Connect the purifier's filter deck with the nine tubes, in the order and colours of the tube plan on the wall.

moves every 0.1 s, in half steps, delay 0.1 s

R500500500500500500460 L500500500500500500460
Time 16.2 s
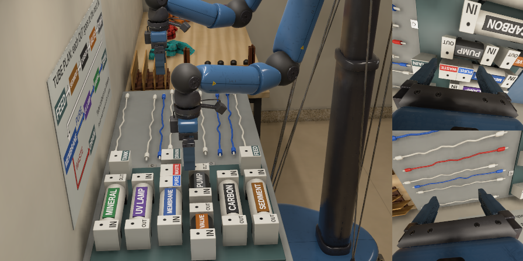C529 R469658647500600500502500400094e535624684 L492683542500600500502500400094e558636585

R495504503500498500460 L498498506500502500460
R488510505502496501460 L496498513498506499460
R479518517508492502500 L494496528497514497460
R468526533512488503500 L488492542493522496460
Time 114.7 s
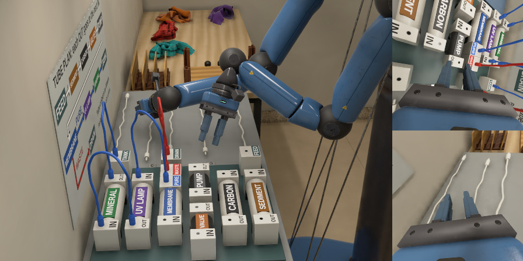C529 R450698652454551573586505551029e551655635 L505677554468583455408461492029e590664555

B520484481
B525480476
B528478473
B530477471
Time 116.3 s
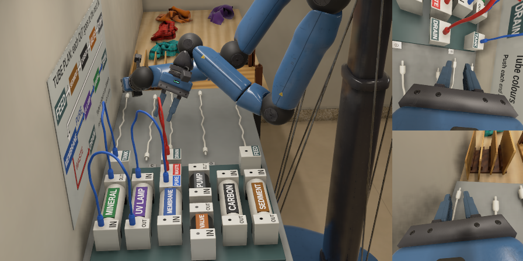C529 R433698698467551580593505535029e530655664 L471677592461583461408461508029e555664579

hold
hold
hold
R496508507
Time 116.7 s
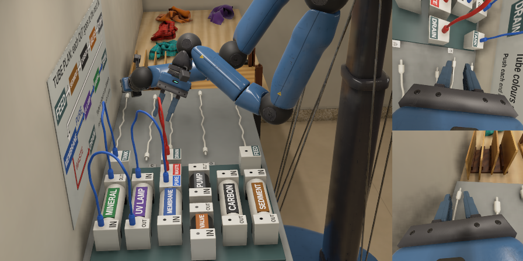C529 R433698699468551580594505535029e530655664 L471677593461583461408461508029e555664579

R489518518502498501500
R484528527
R483536531502498501500
R486532527
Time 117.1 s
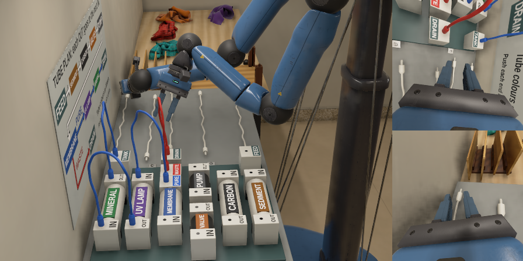C529 R431703703467550580593504536029e526652666 L471677593461583461408461508029e555664579

R490526520
R494518513
R498510508
R499504504
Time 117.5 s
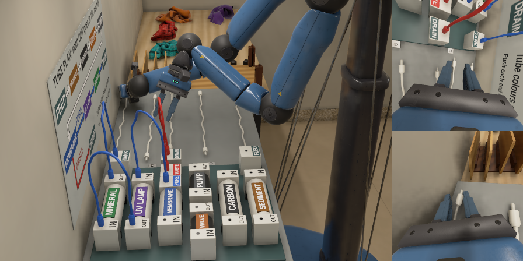C529 R429709707466549580593505536029e522649667 L471677592461583461408461508029e555664579

hold
hold
R498502501500500500471
hold
hold
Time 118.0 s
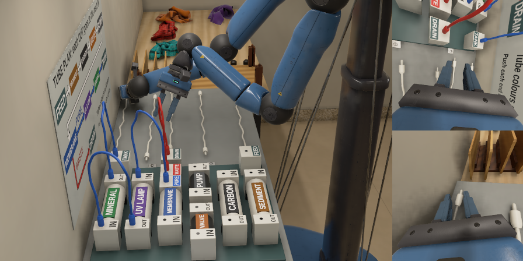C529 R429709707466549580593505536029e522649667 L471677592461583461408461508029e555664579

hold
R499500502
hold
hold
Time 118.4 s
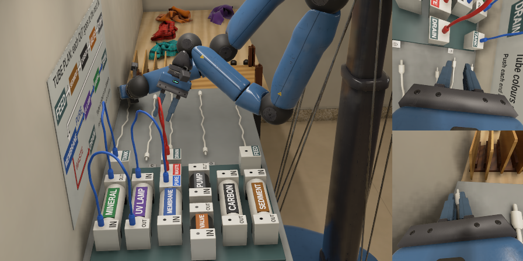C529 R428709707466549580593505536013e522649667 L471677592461583461408461508029e555664579

R506494502
R510488501498500499500
R515480500495502503500
R517474498493504504500
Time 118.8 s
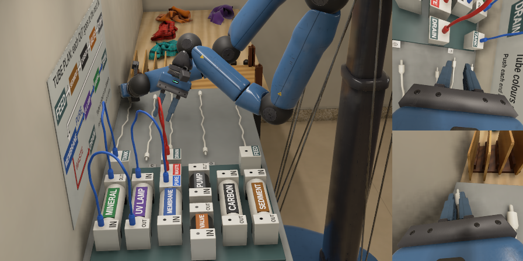C529 R430707708466551579593506536013e526652667 L471677593461583461408461508029e555664579

R515476498487510509500
R513480497480514511500
R513486497476516512500
R511488497473518513500
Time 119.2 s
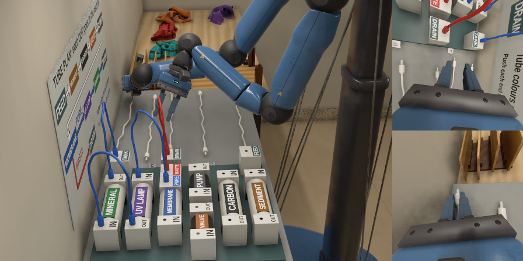C529 R433702707469558575595516527013e530655668 L471677592461583461408461508029e555664579

R509488496473518515500
R509488496475518516500
R512488495475518514500
R510486494473516513500
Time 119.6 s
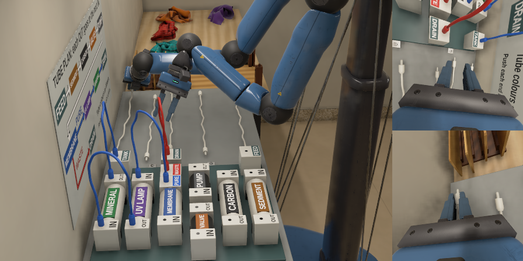C529 R435700706471568567595531509013e532656670 L471677593461583461408461508029e555664579

R509488496473516513500
R511488497473518515500
R512488495473518515500
R509488496473518513500
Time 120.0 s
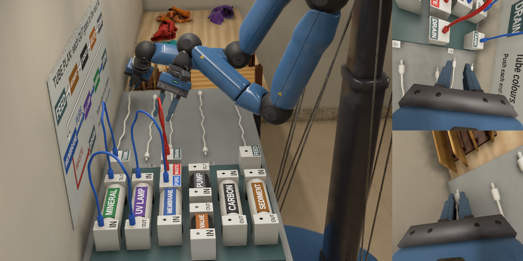C529 R438697705471578555590541489013e534657672 L471677592461583461408461508029e555664579

R509488496473518513500
R510488494473518513500
R512488495473516513500
R510488494473516513500 L500500500
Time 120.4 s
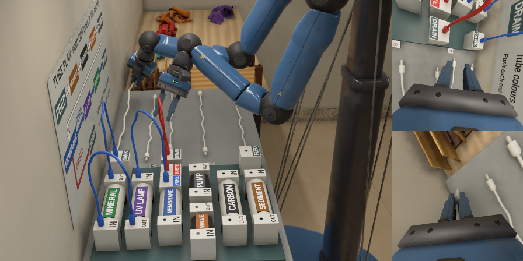C529 R440694704468586541582547466013e537659675 L471677592461583461408461508029e555664579

R509488490472514511500 L493504502
R509488482469510506500 L482508505499498498500
R509490475466506503500 L468514510499496496500
R508490471466504501500 L455522513500496494500
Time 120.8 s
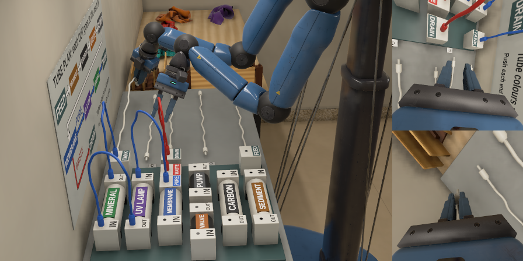C529 R442692700466591523576541449013e539660677 L467679594463584460408462507029e551662581

R508490469465504501500 L448526515498496491500
R509490467465502501500 L446528516498496491500
R508490469465502499500 L446528516498496493500
R509490467465502499500 L446526516498496493500
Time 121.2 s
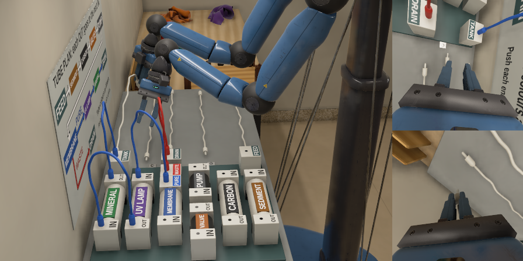C529 R444690693466594499574526438013e539659679 L455686597470585457405469504029e540657586

R509488467465502501500 L446526516500496494500
R508490469465502501500 L446526516500496494500
R508490471467502499500 L448526517500496494500
R507490473469502500500 L453524514500498494500
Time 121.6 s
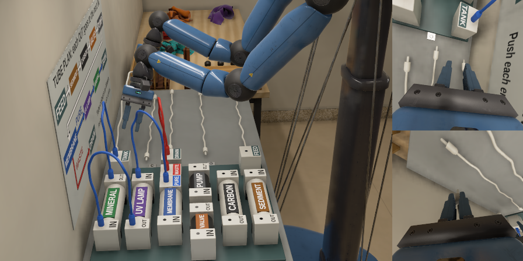C529 R446688687466591477573511432013e539659681 L444691600476586455404474501029e531650589

R506494479477502500500 L466518511499498496500
R506496487485500500500 L479510507
R504496493 L491504504501500498500
R502498499498500499500
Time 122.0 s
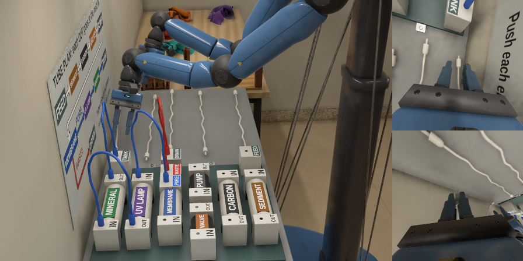C529 R447686683466587464573500431013e540660683 L437695602480587454403477500029e521640594

hold
R500500500
hold
hold
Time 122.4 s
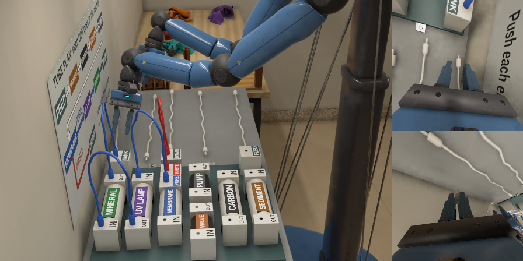C529 R447686683466587464572500431013e540660683 L437695602480587455403477500029e520640594

hold
R500498500
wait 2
R500500500
hold
L497504497498502501500
L493512496496508501500
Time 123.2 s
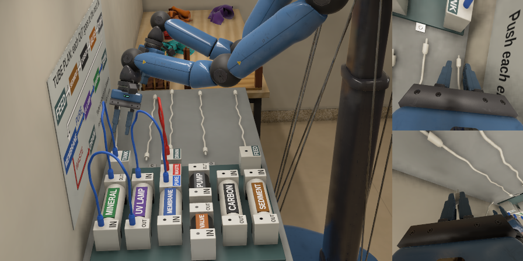C529 R447686683466587464572500431013e540660683 L437695602480587455403477500029e520640594

L488524492496512501500
L481536486496514501500
L481542485496512501500
L487538486
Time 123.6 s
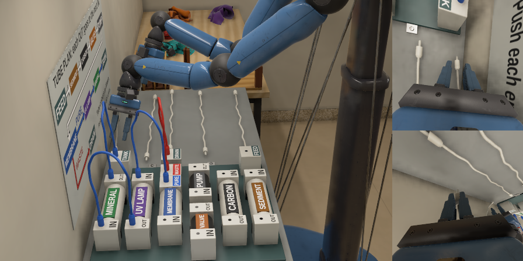C529 R447686683466587464572500431013e540660683 L433701600475585453403477510029e519639593

L492528490
L495518495
L499510498
hold
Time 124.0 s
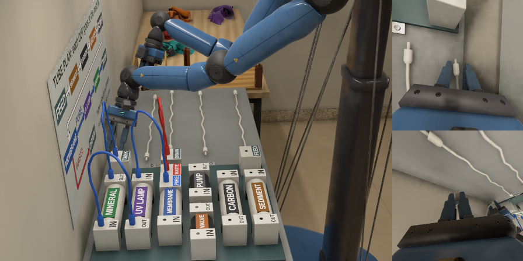C529 R447686683466587464572500431013e540660683 L432707598474585453403477511029e517637593

hold
L502500501500500500471
hold
hold
L501498498
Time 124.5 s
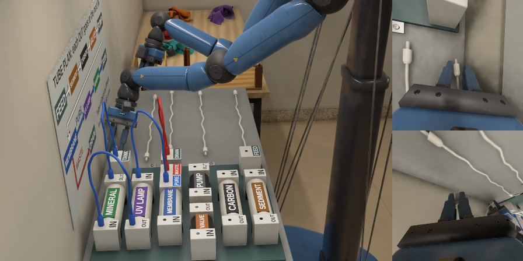C529 R447686683466587464572500431013e540660683 L432708598474585453403477511015e517637593

hold
hold
L500498500
R505498489 L502490501
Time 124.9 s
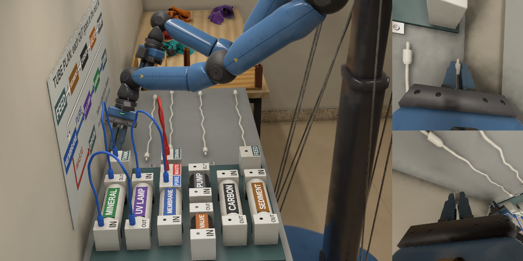C529 R447686683466587464572500431013e540660683 L432707598474585453403477511013e517637593

R513496475500496500500 L504480499
R524492457500492500500 L518468495504494501500
R531488440500490500500 L534458491508488500500
R537488427500490500500 L558458485511482499500
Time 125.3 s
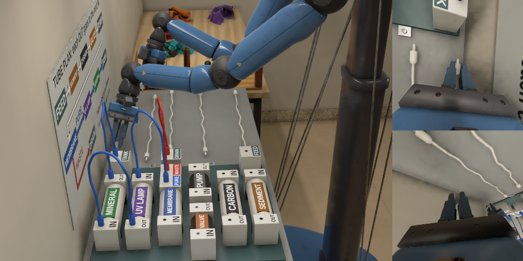C529 R451685674468587462576500435013e544662680 L436701597476586455403476506013e523643590

R540488424500488500500 L578460480515478500500
R542488424500488500500 L589466479516476500500
R540488424500488500500 L593468480516474502500
R538488423500488500500 L593470480517476505500
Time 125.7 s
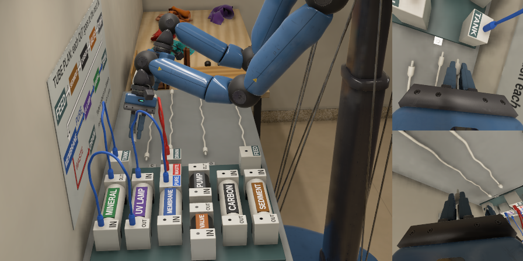C529 R460683657471587460581501442013e550664674 L454693593482591462404475486013e537655583

R540488422498490499500 L591470477518480509500
R540488422498490499500 L588470474519484514500
R540488424500490500500 L585470469520486518500
R538488423500490500500 L580470460519484520500
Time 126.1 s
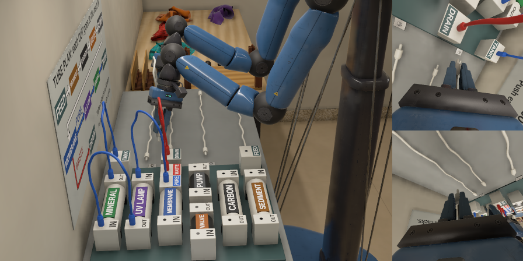C529 R469680639474587458585501448013e555666670 L474686587476593474410468470013e555664575

R538490421500490500500 L573468452520482518500
R538488421500490500500 L564468441520480516500
R536488423500490500500 L554470432521478514500
R534488422500490500500 L540472424520474512500
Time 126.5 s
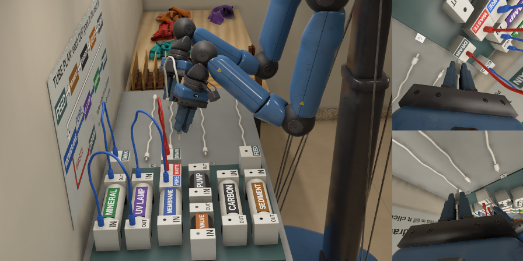C529 R477678622477587457589501454013e557666666 L488679574466593485420464452013e572668566

R534488422498490499500 L530474415520472510500
R534488422498490501500 L516478411520472510500
R534490420499490502500 L506484408519472507500
R532490420500490500500 L499488406519472505500
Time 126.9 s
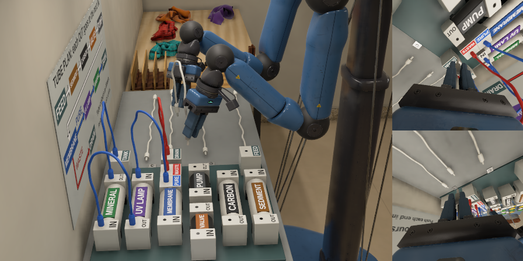C529 R484676606479587455592501460013e558666663 L493674558463592492433467433013e578669564

R530490419500490500500 L491492404519474505500
R530490419500488500500 L485498405519474505500
R529492419498486499500 L483500404520476503500
R527494418498486499500 L483504404520478501500
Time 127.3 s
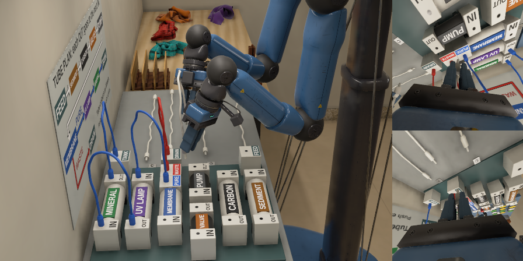C529 R491674588483587454595502468013e556665657 L490673536460592499450477417013e573668562

R525494418500486500500 L480508405520478501500
R523498417500484500500 L478510407518480501500
R518504418500480500500 L476512406518484501500
R512510420499478502500 L475516408517486505500
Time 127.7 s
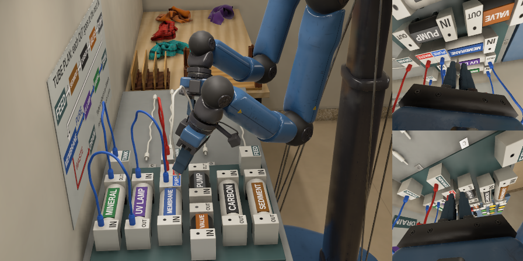C529 R497673567490587452598501482013e552661645 L485675512459591509465493407013e561665549

R504518424498476501500 L475520410513484506500
R496530439498476501500 L478524421511486507500
R491538456498480501500 L480528436506490508500
R492534477498488499500 L486526461502492507500
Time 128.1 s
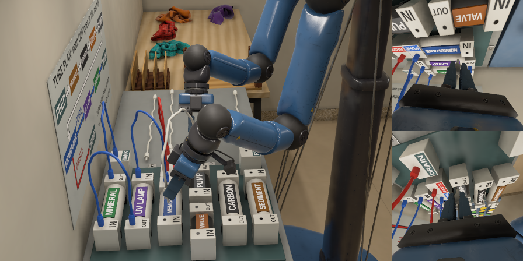C529 R496680553498587450600502499013e548657638 L480681494453587513474500403013e557662540

R496524493500494500500 L493522481
R498512499 L500512494499498502500
hold
hold
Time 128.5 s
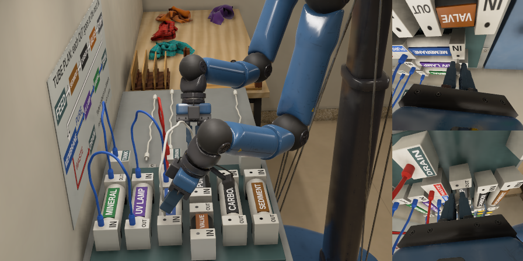C529 R496683552499587450600502502013e547656638 L479684492451586512476500403013e558662540

hold
hold
hold
L498498501
hold
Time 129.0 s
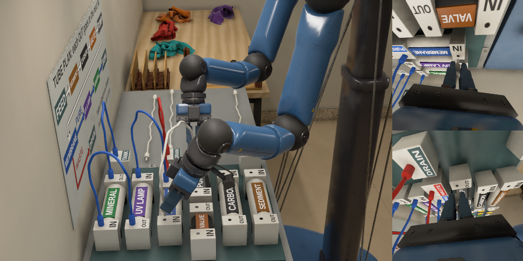C529 R496683552499587450600502502013e547656638 L479684492451586512476500403013e558662540

L499498502
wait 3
R500504500 L502504501
R498508499499500502500 L502510499501500504500
R498514499 L502514499
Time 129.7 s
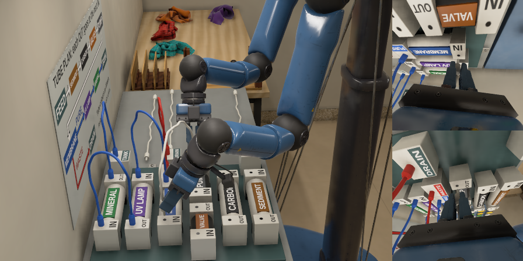C529 R496684552499587450600502502013e547656638 L479684492451587512476500403013e558663540

R500518500499500502500 L502518501501500504500
R502520501 L502520501
R502520501 L500520500
R499518502 L500518500
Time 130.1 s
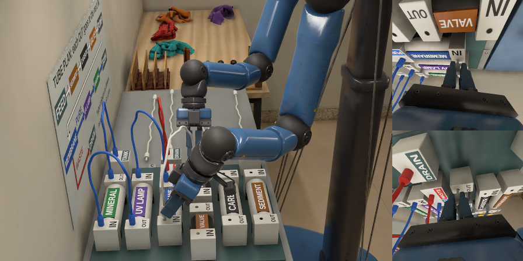C529 R496688552498586450600504502013e548657639 L479688492448585512476500403013e560663542

R498516501 L502518501
R498516501
hold
hold
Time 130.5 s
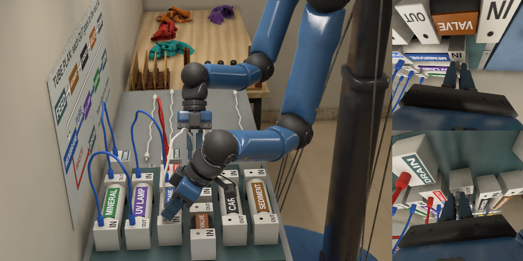C529 R496689552498586449600504502013e549657639 L479690492447584512476499403013e561664542

hold
R498516499504516501500 L500518500500484494500
R498524499506530500500 L500524500500470492500
R498528499506536500500 L500528500502464494500
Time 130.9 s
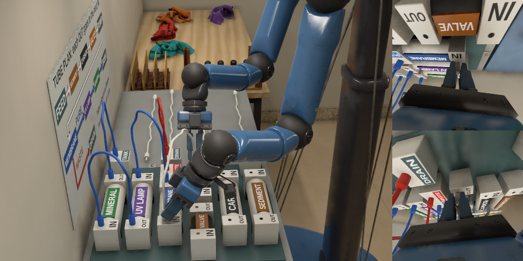C529 R496689552493586450600504494013e550658640 L479690492447585508484499401013e562664544

R498530499507538498500 L500530500502462492500
R498530499507538498500 L500532500502462492500
R498532499507532496500 L500534500504468493500
R496530499507506496500 L499534498505494491500
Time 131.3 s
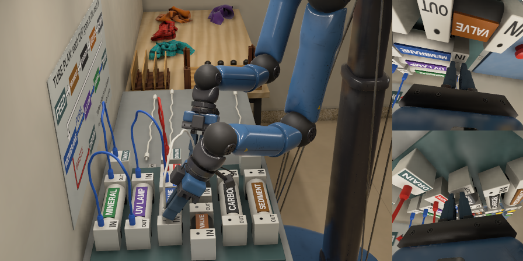C529 R496690552480586453594505467013e554659640 L479690493446584493512499401013e565666550

R494528500507478498500 L499534496503522490500
R492528500507466498500 L499534496503534490500
R492528500507464498500 L500534494503536490500
R492528500509464498500 L500534494503536490500
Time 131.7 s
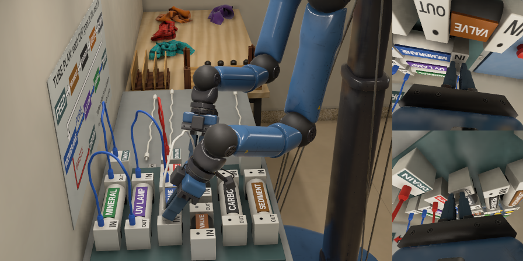C529 R496691552486586451598504479013e552659640 L479691492446584499499499400013e563665547

R492528500508468500500 L500532494501530490500
R494528498508494500500 L501532496500504492500
R496530499508522500500 L501532498500478492500
R496530499506536500500 L500532500500466492500
